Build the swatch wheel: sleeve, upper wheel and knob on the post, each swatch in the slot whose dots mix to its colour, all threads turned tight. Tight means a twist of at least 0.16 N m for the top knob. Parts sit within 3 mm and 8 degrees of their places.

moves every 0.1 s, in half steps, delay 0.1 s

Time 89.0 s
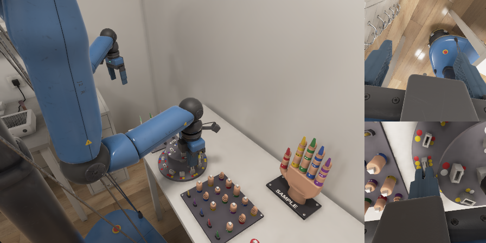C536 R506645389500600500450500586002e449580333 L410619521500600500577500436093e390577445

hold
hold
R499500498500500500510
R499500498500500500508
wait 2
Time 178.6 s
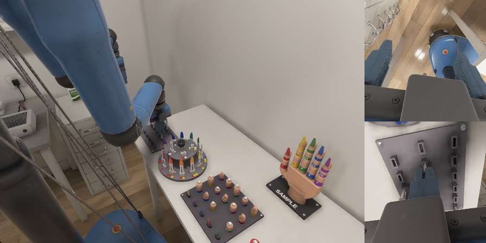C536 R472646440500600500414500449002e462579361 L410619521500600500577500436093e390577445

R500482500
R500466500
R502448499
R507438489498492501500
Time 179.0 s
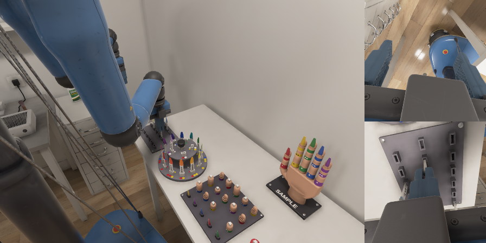C536 R472639440500600501414500449002e462579360 L410619521500600500577500436093e390577445

R515436471498478501500
R529434449500458500500
R544434427499438498500
R554440409499426498500
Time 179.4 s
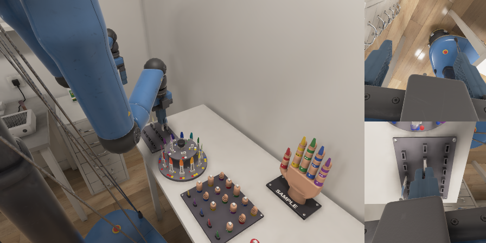C536 R478624429500600501433500426002e461580352 L410619521500600500577500436093e390577445

R557450403499422498500
R556468401497420499500
R557486403497418499500
R552506413499426498500
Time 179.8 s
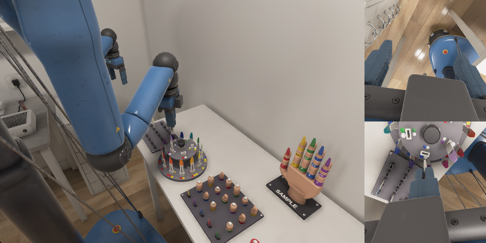C536 R491617408500600501487500401002e457580339 L410619520500600500577500436093e390577445

R542528428499442498500
R530538448499458498500
R516534472499476498500
R507522489499490498500
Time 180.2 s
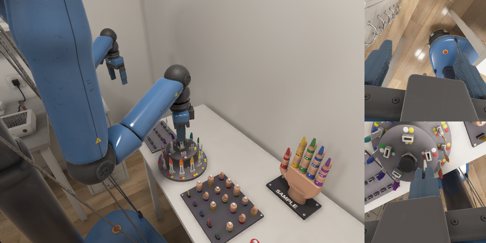C536 R497623397500600500519500402002e452580333 L410619520500600500577500436093e390577445

hold
hold
R500500500
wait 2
R499502498
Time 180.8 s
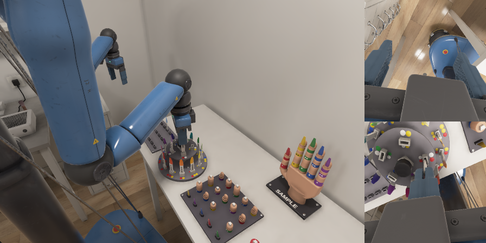C536 R498624396500600500521500402002e452580332 L410619520500600500577500436093e390577445

R499506498
R500508500
R500508500
R500510500
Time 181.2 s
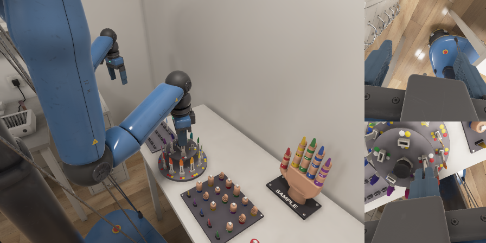C536 R498626396501600500521500402002e451580332 L410619521500600500577500436093e390577445

R499510498
R500510500
R500510500
R500508500
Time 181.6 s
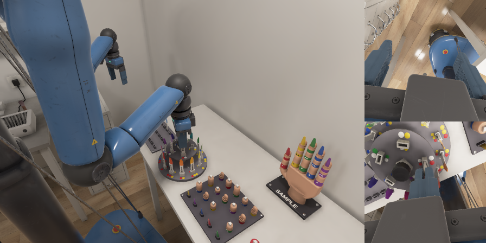C536 R498628396500600500521500402002e451580332 L410619520500600500577500436093e390577445

R500506500
hold
hold
hold
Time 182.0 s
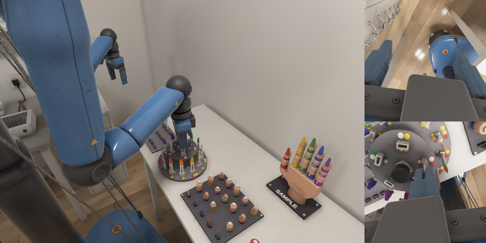C536 R498629396500600500521500402002e451579332 L410619520500600500577500436093e390577445

hold
R500502500500500500510
R500502500500500500508
hold
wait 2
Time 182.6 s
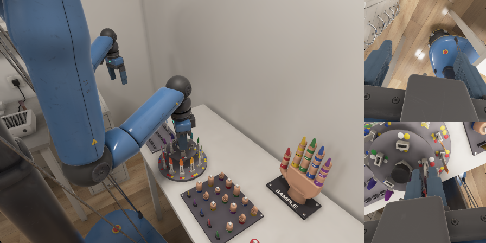C536 R498629396500600500521500402010e451580332 L410619520500600500577500436093e390577445

hold
R499490498
R499472498
R500456500
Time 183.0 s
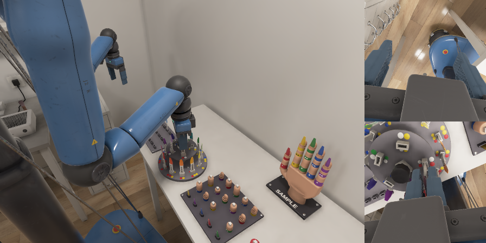C536 R498628396500600500521500402010e451580332 L410619521500600500577500436093e390577445

R501444502
R500452500
R500476500
R494492510498506501508
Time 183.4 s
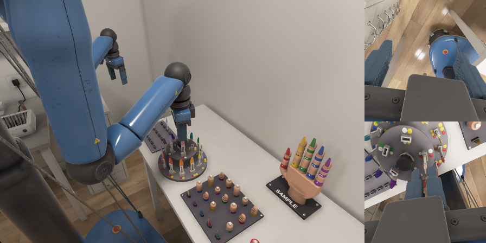C536 R498618396501600500521500402010e452580333 L410619521500600500577500436093e390577445

R485498527500516500500
R472500548500528500500
R458500572501540502500
R449500589501548502500
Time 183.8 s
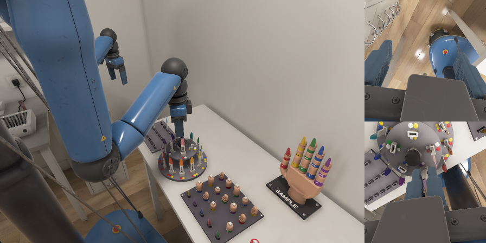C536 R493617404500600500505500400010e457580338 L410619520500600500577500436093e390577445

R444500596500552500500
R443500597500556500500
R443498597501556502500
R443498597503556501500
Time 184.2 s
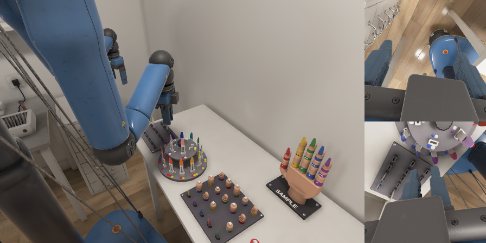C536 R481618425500600499465499406018e462580353 L410619521500600500577500436093e390577445

R442500600503556501500
R444500599501554502500
R444500596501554502500
R452514585500548500500
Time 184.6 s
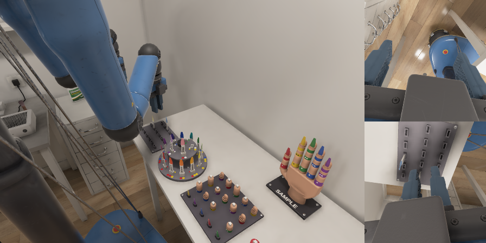C536 R468618446500600499430500429018e461576371 L410619520500600500577500436093e390577445

R462538567502538499500
R475562544503526501500
R487584521501514502500
R498592508
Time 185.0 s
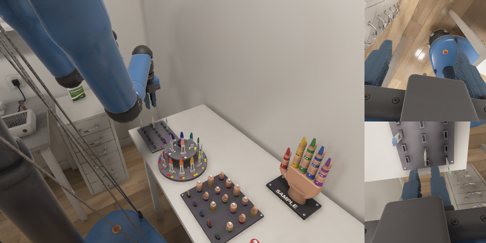C536 R460628459500600499414500449018e460573380 L410619521500600500577500436093e390577445

R500586500
R502566499503500501500
R502542499
R500522500
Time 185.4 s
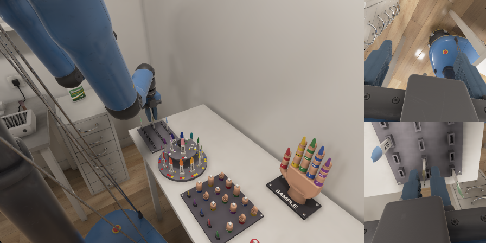C536 R460644460500600499413499450018e460572381 L410619521500600500577500436093e390577445

R500508500
hold
hold
hold
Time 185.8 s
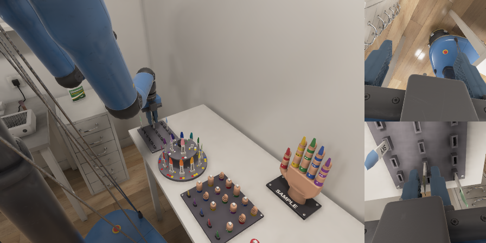C536 R460646460500600500414500450018e460572381 L410619521500600500577500436093e390577445

R500500500500500500482
hold
hold
hold
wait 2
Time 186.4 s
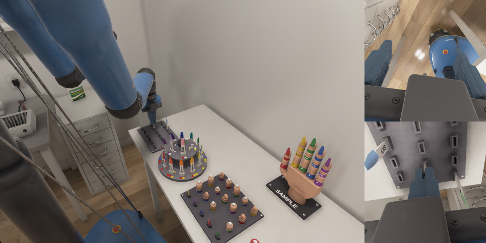C536 R460646460500600500414500450002e460572381 L410619521500600500577500436093e390577445

R500496500
R500484500
R501468497
R502446496500496500500
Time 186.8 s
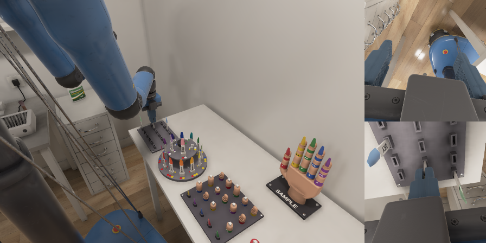C536 R460643460500600500414500450002e460573380 L410619521500600500577500436093e390577445

R508426491500488500500
R522420474499468498500
R535426457499444498500
R549446437498420501500
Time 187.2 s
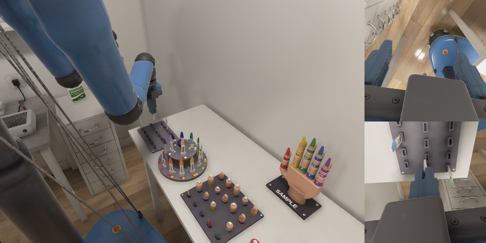C536 R465626455500600501428501430002e461575375 L410619521500600500577500436093e390577445

R560470427498406501500
R564488422499400498500
R564498422499400498500
R562500423497402499500
